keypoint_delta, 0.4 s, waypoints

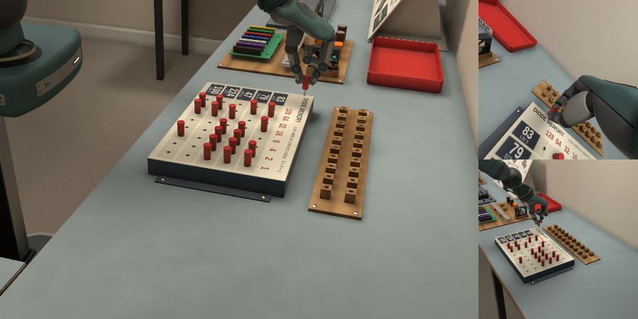R 132 364 905, 1 100 0, 98 -1 -20, 0, tips 15 36 124, 17 56 126, 6 44 66. Camera 447, 2 51 86, 100 -4 0

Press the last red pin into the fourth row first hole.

R404500498498500501498500499t502515495i502484493m500501497
